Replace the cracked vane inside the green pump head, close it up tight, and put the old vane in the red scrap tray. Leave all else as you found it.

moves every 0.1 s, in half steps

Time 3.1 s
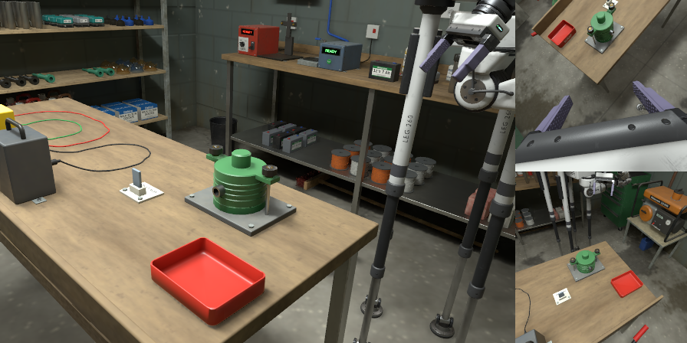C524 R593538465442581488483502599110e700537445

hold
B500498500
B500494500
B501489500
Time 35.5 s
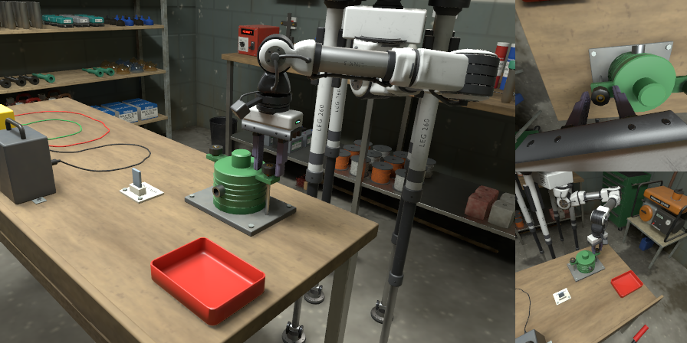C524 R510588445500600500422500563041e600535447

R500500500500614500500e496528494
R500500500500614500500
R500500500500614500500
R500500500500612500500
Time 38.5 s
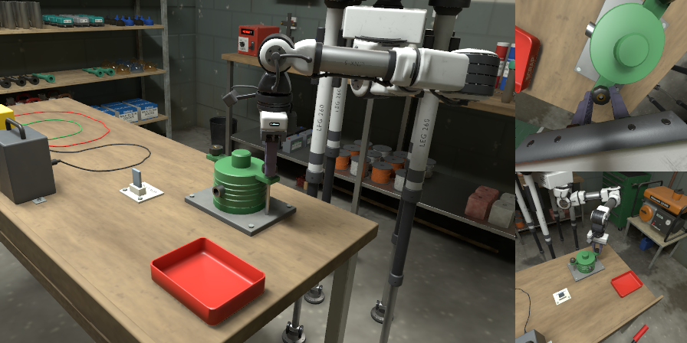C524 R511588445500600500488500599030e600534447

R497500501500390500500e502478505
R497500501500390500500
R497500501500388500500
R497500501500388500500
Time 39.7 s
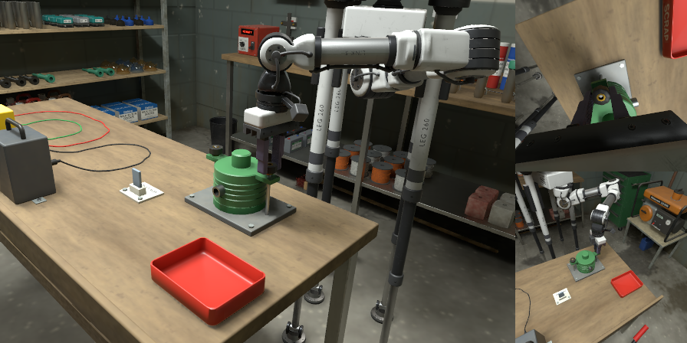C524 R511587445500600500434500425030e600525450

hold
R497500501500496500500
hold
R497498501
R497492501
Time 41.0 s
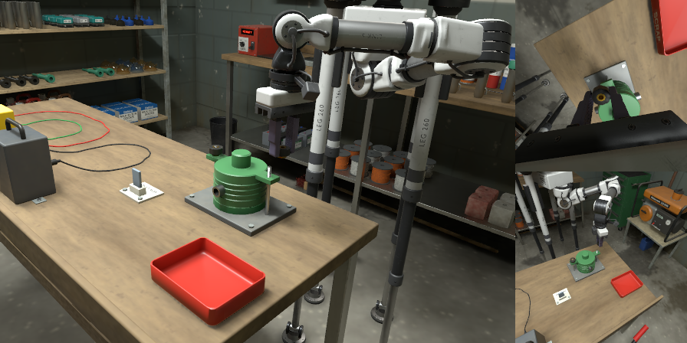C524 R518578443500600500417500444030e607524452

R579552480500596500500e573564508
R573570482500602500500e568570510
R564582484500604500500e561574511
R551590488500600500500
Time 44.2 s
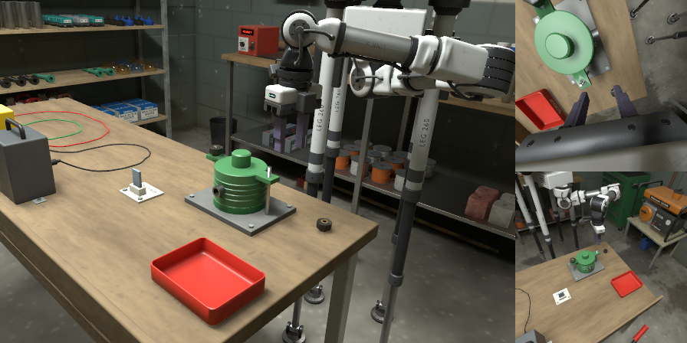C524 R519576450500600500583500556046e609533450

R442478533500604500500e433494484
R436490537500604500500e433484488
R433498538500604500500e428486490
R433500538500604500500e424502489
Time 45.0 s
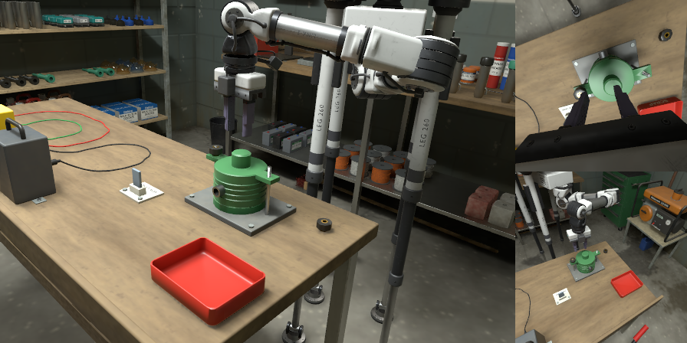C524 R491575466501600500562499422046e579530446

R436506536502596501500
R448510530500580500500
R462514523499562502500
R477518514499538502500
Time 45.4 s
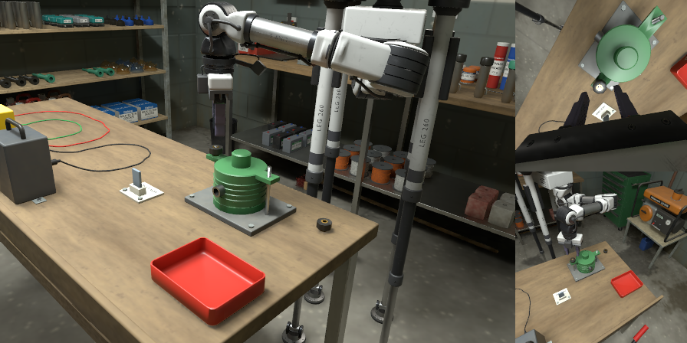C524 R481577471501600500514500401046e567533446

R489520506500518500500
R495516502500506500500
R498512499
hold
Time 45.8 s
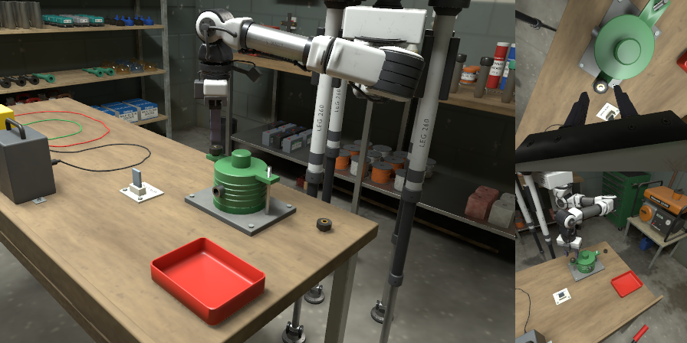C524 R480580472501600500510500400046e565535446

hold
hold
R500506500500504500500
R500514500500508500500
R500524500500510500500
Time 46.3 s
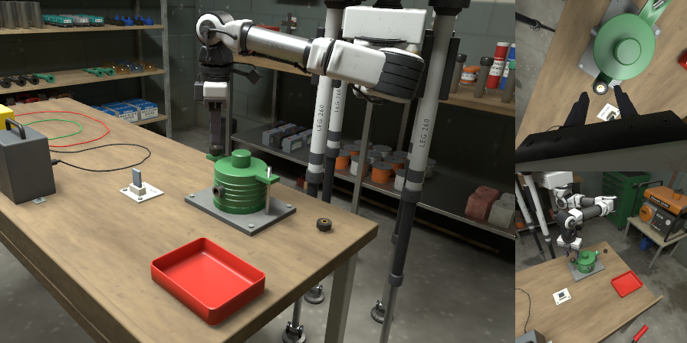C524 R480581471501600500507500400046e565536446

R500530500500510500500
R499532502500510500500
R499530502
R500522500
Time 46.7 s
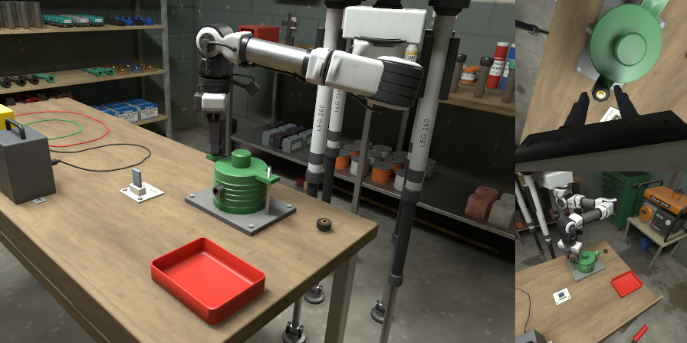C524 R480588472501600500501500400046e565540445

R501512498
R500506500
hold
hold
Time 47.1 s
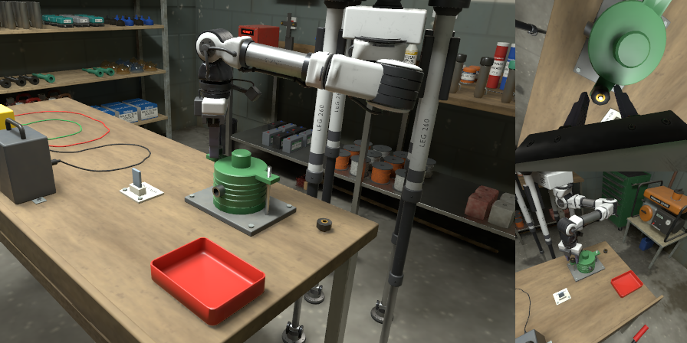C524 R480589472501600500501500400046e565541445

R500500500500502500475
hold
hold
hold
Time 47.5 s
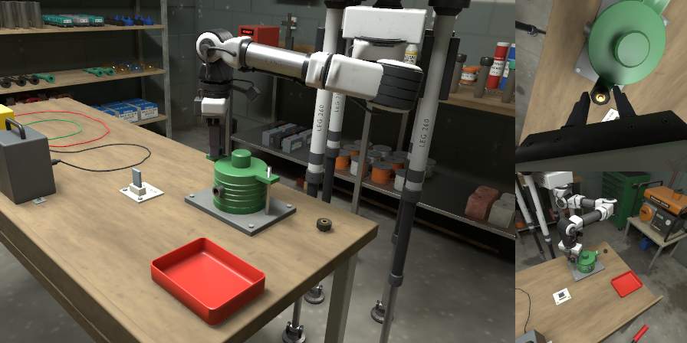C524 R480589472501600500500500400034e565541445

hold
hold
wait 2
R500500500500452500500
R500500500500406500500
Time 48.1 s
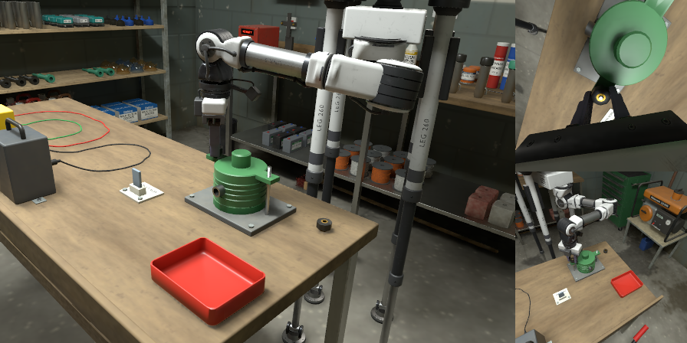C524 R480589472501600500511500401031e565540445

R500500500500384500500
R500500500498384499500
R500500500498384499500
R500500500498382499500
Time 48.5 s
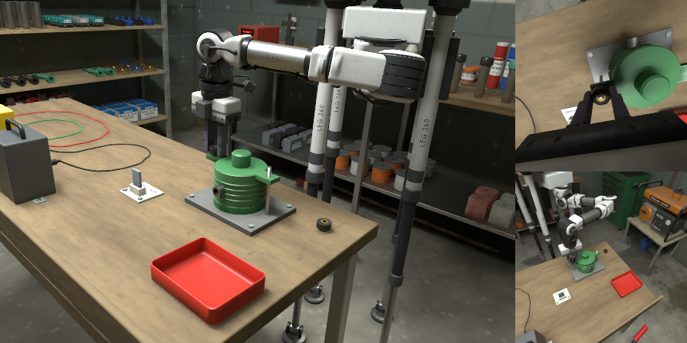C524 R480589471500600500580500441031e566536446

R499500502498382499500
R499500502498382499500
R499500502500384500500
R499500502501384498500
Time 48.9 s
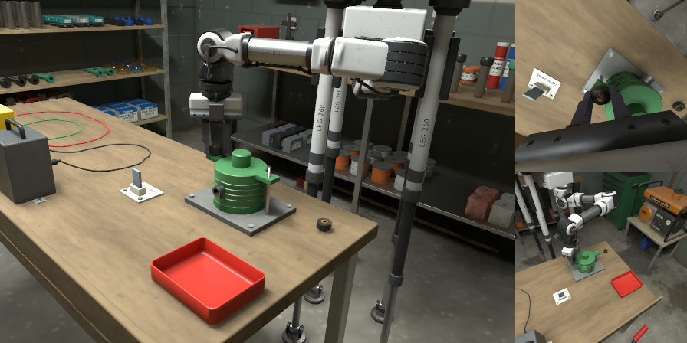C524 R481589471500600500598500520031e567530447

R498500504501382498500
R498500504501382498500
R498500504501382498500
R497500503500384500500e497494503
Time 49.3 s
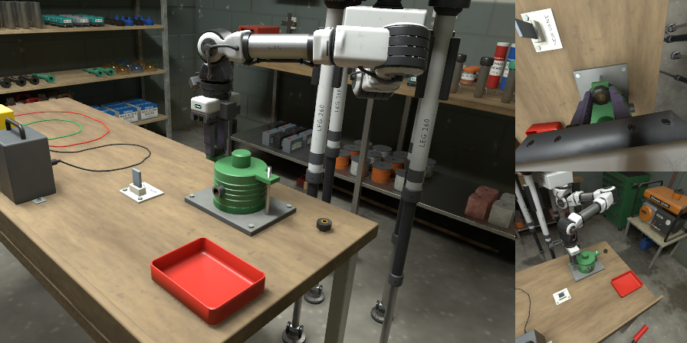C524 R481589471500600499551500586031e567524449

R497500503500384500500e496506498
R497500503500382500500
R497500503500382500500e497498501
R497500501500382500500e496508498
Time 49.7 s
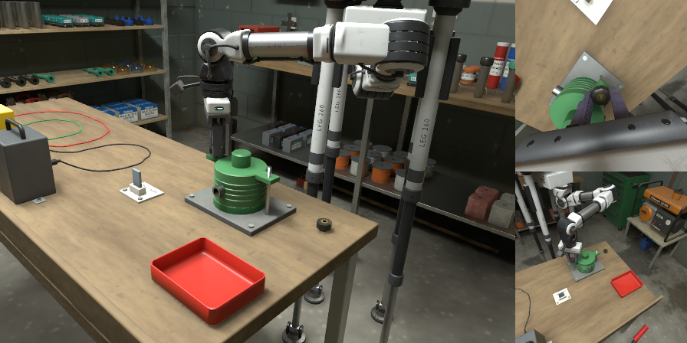C524 R481589471500600499471501596031e567524449

R497500501500384500500
R497500501500384500500e496504498
R497500501500382500500e496506498
R497500501500382500500e497500501
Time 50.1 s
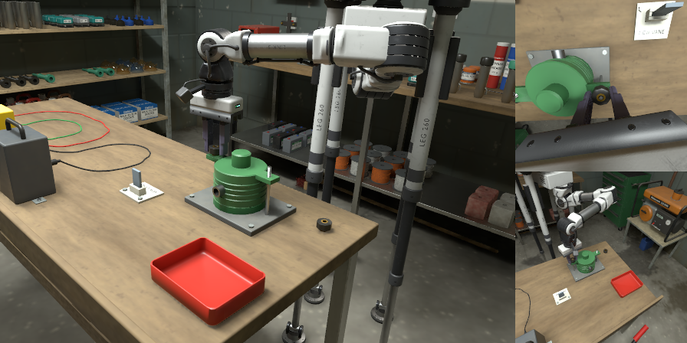C524 R481589472500600500410500543031e567525449

R497500501500382500500e498504499
R497500501500382500500
R497500501500382500500e498484505
R497500501500390500510
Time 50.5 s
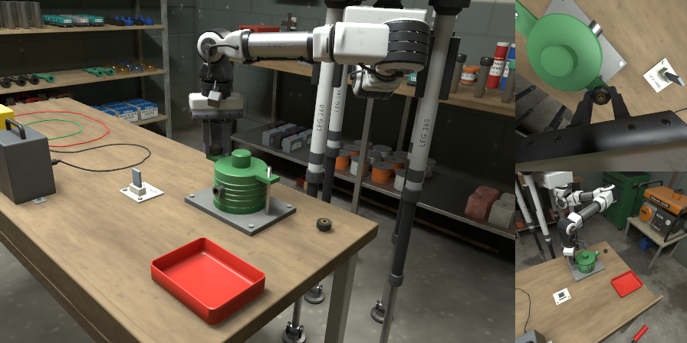C524 R480589472500600500408500461031e567523449

R499500502501430498500
R499500502501472498500
hold
hold
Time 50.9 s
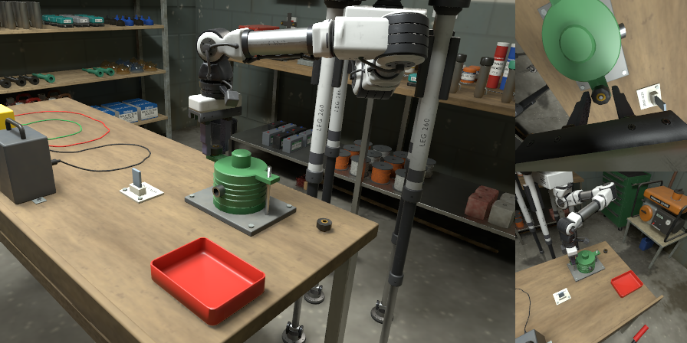C524 R480589472500600500425500434041e567520450

hold
R500500500500508500500
R500500500500546500500
R501500498500590500500
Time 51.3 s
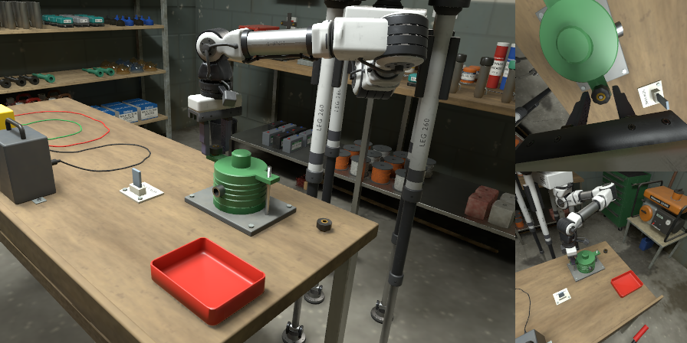C524 R480589472501600500417500444041e566521450

R501500498500612500500
R501500498500616500500
R500500500499618502500
R500500500500618500500
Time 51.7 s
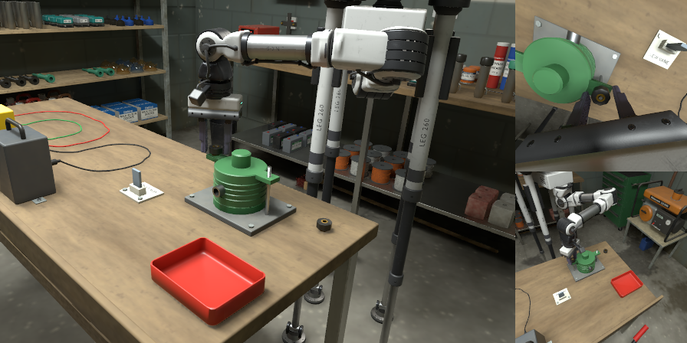C524 R480589472501600499402501522041e567527448

R500500500500618500500e497532492
R500500500500616500500
R500500500502616501500
R501500498500618500500
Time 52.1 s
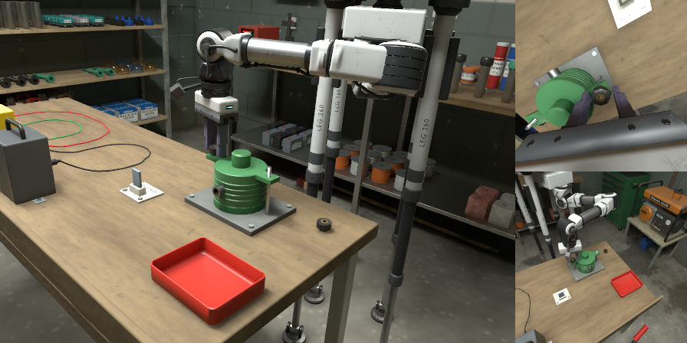C524 R480589472500600500451501587041e566533446

R500500500500618500500
R498500499500618500500
R498500499500616500500
R500500500500616500500
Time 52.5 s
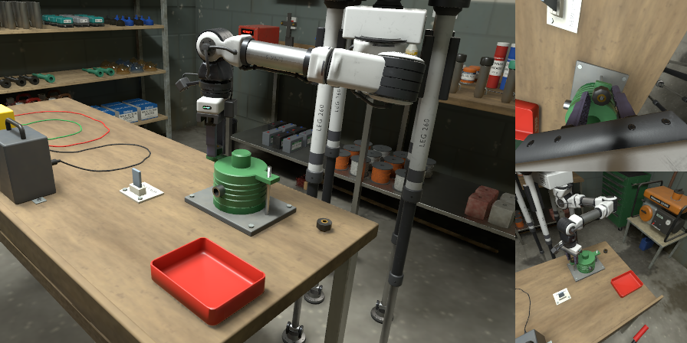C524 R480589472500600499531500595041e566538446

R500500500500618500500
R500500500500618500500e497526497
R501500498500618500500
R500500500500616500500
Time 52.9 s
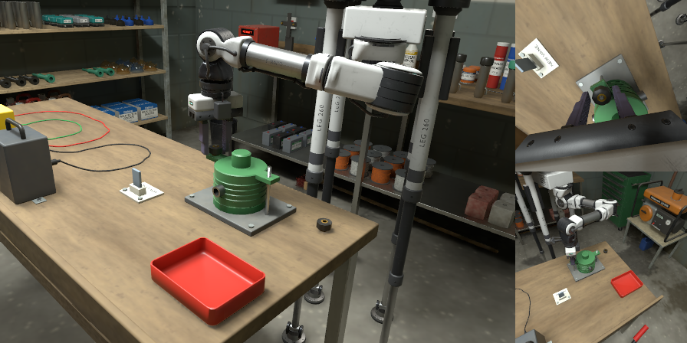C524 R480589472500600500592500540041e565542445

R500500500500616500500
R500500500500618500500
R500500500500618500500e504482502
R500500500500618500500
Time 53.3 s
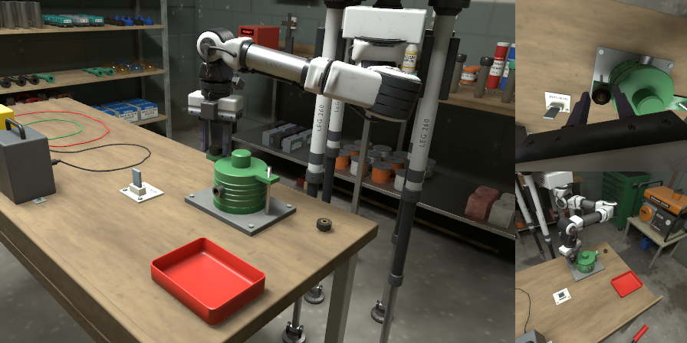C524 R480589472500600500591500459041e565543445

R502500501500616500500
R500500500500616500500
R501500498498618499500
R500500500500610500500
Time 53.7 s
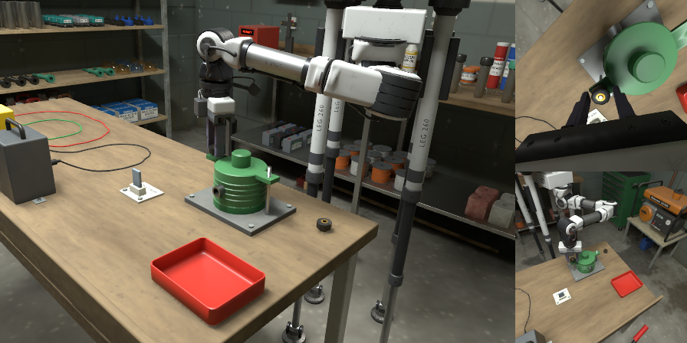C524 R480589472500600500532499405041e565544445

R500500500500572500500
hold
hold
R500500500500500500480
hold
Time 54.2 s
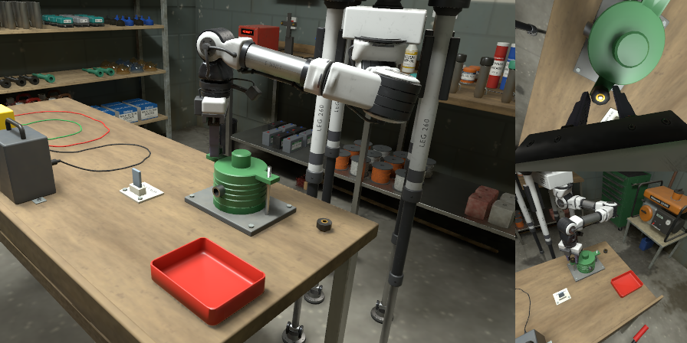C524 R480589472500600500500500400041e564545445

hold
hold
hold
hold
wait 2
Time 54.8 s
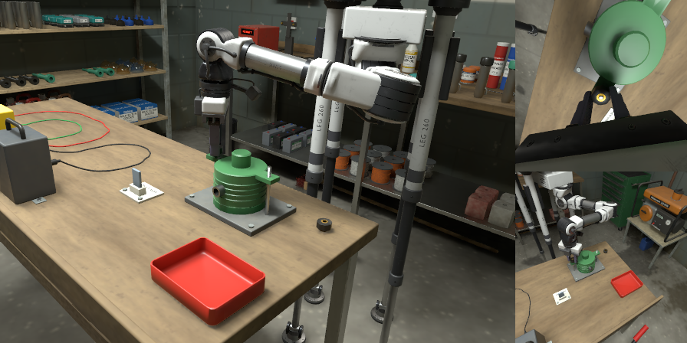C524 R480589472500600500500500400031e564545445

hold
hold
R501500498498454499500
R501500498498406499500
R501500498498384499500
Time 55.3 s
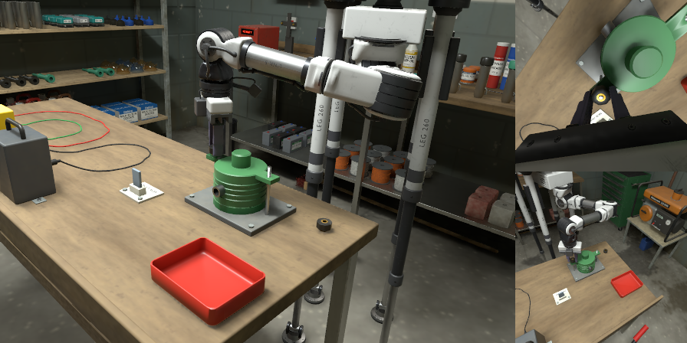C524 R480589472500600500540500408031e565544445

R500500500498382499500
R500500500498382499500
R500500500500382500500
R500500500500384500500e499488502
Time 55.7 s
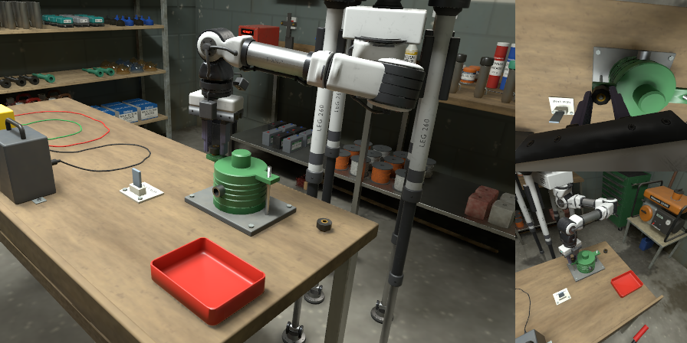C524 R480589472500600500595500469031e566540445

R500500500501384498500
R500500500501382498500
R500500500501382498500
R499500502501382498500
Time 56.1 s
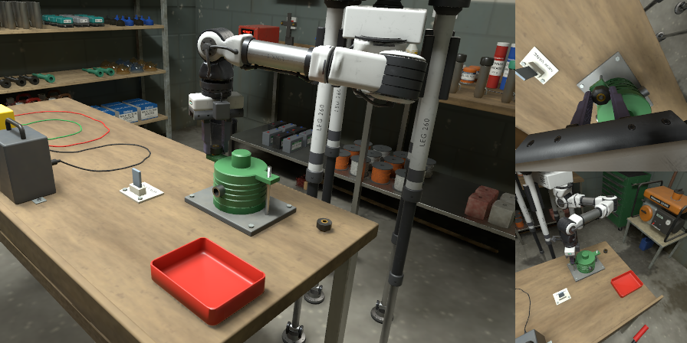C524 R481589472500600500587500549031e566537446

R499500502501382498500
R497500501501382498500
R497500501501384498500
R497500501500384500500
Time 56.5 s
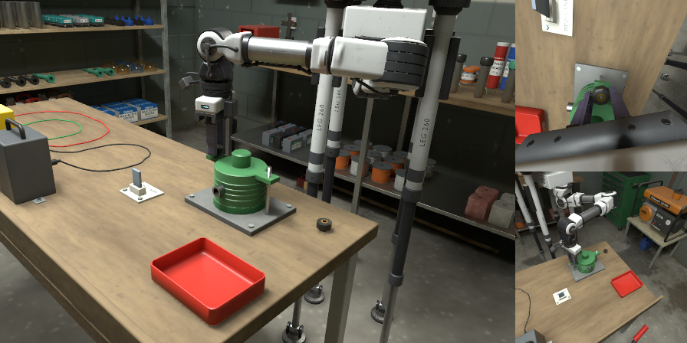C524 R481589471500600499523501597031e566531447

R497500501500382500500
R497500501500382500500e499478506
R497500501500382500500
R497500501500382500500
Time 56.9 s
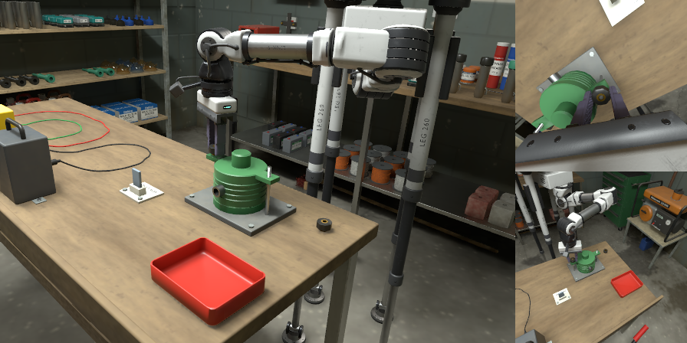C524 R481589471500600499443501582031e567526448

R497500501500382500500e498488505
R497500501500384500500e497502501
R497500501500384500500
R497500501500382500500e496504498
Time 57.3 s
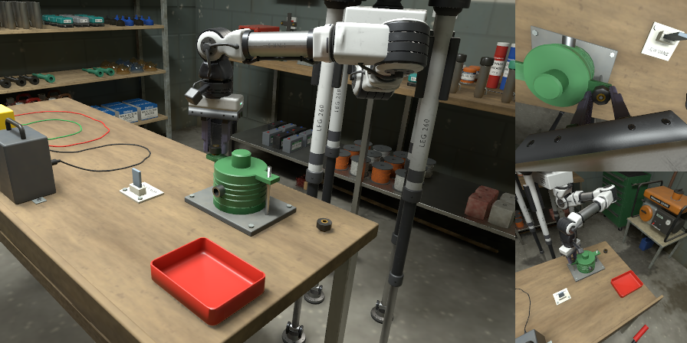C524 R481589471500600499401500513031e567523449

R497500501500382500500e499506497
R497500501500382500500
R499500502500390500510
R499502502500428500500
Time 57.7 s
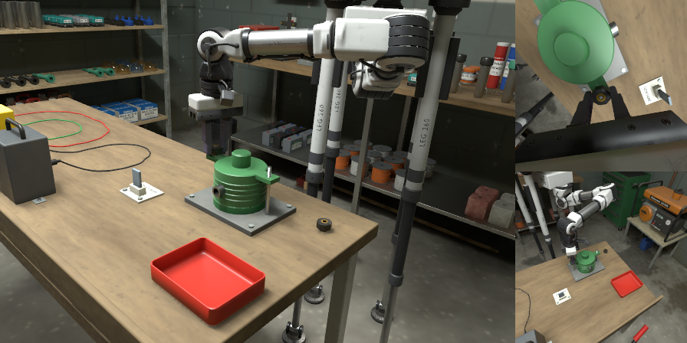C524 R480589471500600500421500439032e567521450

hold
hold
R500498500500508500500
R500498500500546500500
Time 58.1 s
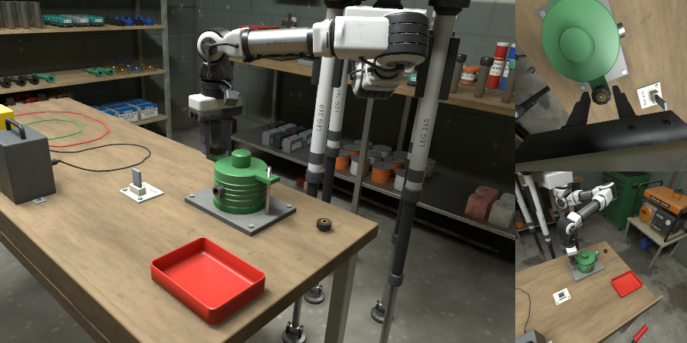C524 R480589472500600499421500438041e567520450

R500500500500588500500
R501500498500612500500e497538488
R499500497500618500500
R498500499500618500500
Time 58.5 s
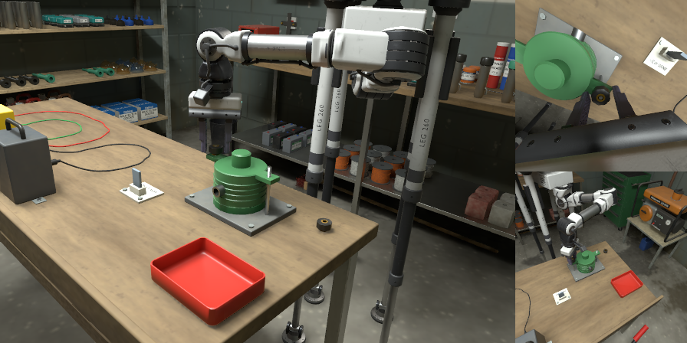C524 R480589471500600500401500512041e567527448

R500500500500618500500
R500500500500616500500
R500500500500616500500
R500500500500618500500
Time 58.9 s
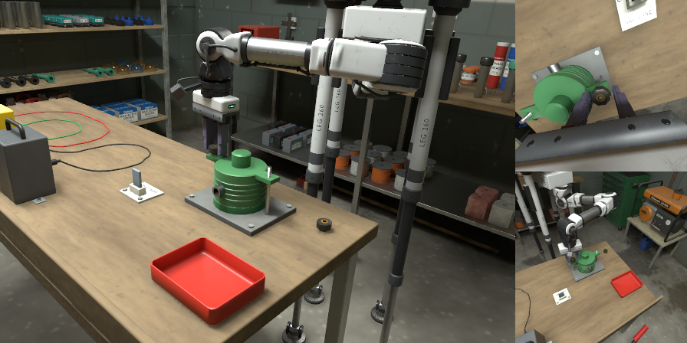C524 R480589472501600499442501581041e566532447

R500500500500618500500
R500500500500618500500
R500500500500616500500
R501500498500616500500
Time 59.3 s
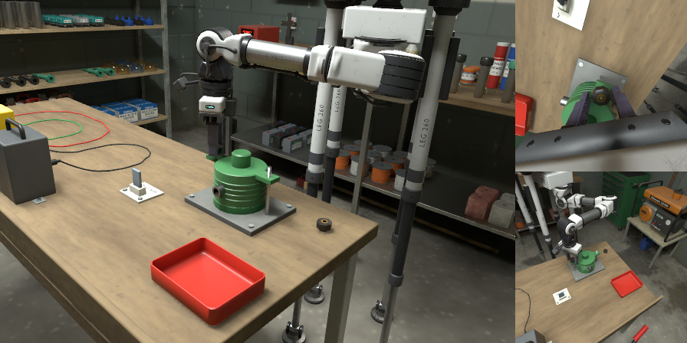C524 R480589472501600499521501598041e566536446

R500500500500618500500
R500500500500618500500e495530496
R500500500500618500500
R500500500501616498500
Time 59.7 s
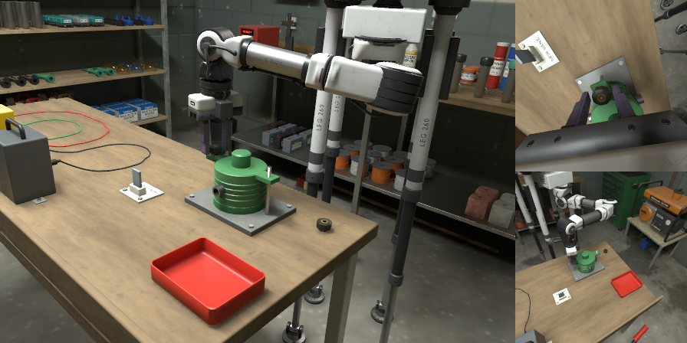C524 R480589472500600499587500550041e565542445

R501500498500616500500
R500500500500618500500
R500502500500618500500e502494501
R500500500500618500500e501482503
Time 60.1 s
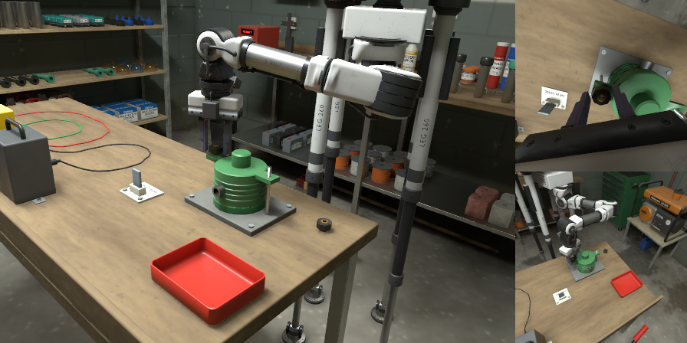C524 R480589472500600499595500469041e565543445

R501500498500616500500
R500500500500616500500
R500500500500618500500
R500500500500618500500
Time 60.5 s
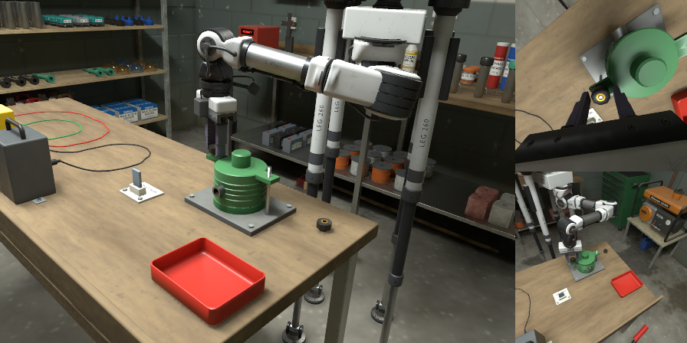C524 R480589472500600500541500409041e565544445

R500500500500610500500
R500500500500572500500
hold
hold
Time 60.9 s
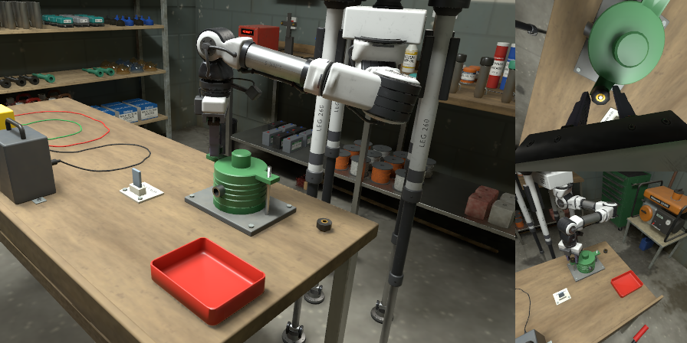C524 R480589472500600500500500400041e564546445

R500500500500500500480
hold
hold
hold
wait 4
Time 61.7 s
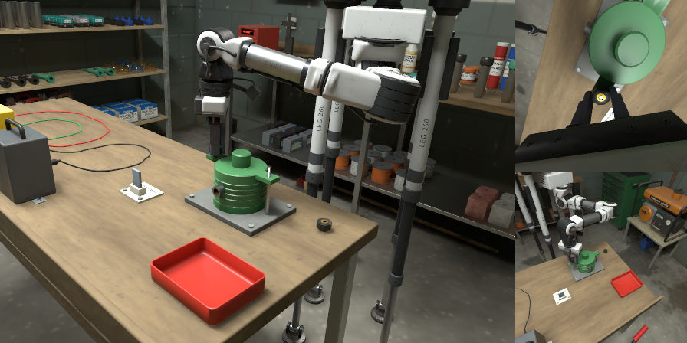C524 R480589472500600500500500400031e564546445

R501500498498452499500
R501500498498406499500
R501500498500384500500
R500500500500382500500
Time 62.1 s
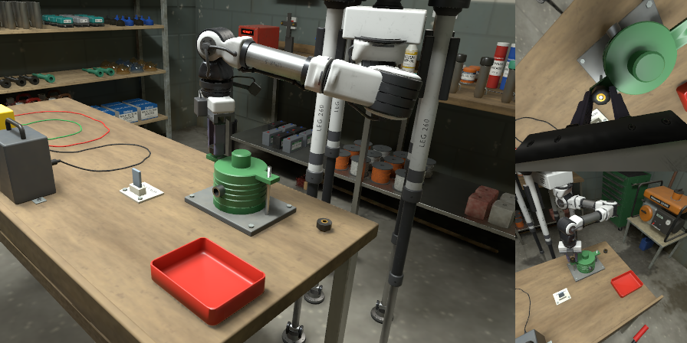C524 R480589472500600500549500413031e565543445

R500500500498382499500
R500500500500382500500
R500500500500382500500e499488502
R500500500501382498500
